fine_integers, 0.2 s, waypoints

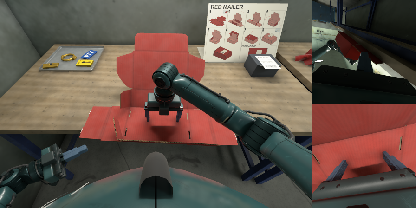R 456 -28 795, 1 0 -100, -2 -100 0, 106. L 342 262 763, 52 -85 -3, 85 52 1, 0. Base. Head 0 48. Camera 107 0 1265, 67 0 -74, 0 -100 0
45559,-2780,79488,-31410,264,-124,10608,34225,26153,76303,8192,14360,-7779,0,0,0,0,-6,8367

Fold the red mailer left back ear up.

45367,-2861,78604,-31381,156,-34,10638,34272,26151,76278,8191,14370,-7784,0,-6,-10,0,3,8355
